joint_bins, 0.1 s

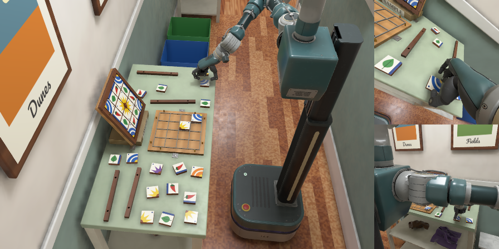R joints 78 80 -109 137 27 -52 83, 397 -200 30, 0 14 -99, 100 1 0, 32, tips 15 15 108, 16 79 108, 7 44 74, -10 40 66, -21 39 60. Torso joints 707. Base. Camera 349 1054 1105, 7 -66 -74, -99 -10 0

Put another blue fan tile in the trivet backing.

128 128 128 128 128 128 128 83 128 128 128 128 128 128 128 128 128 128 128 128 128 128 128 128 128 128 128
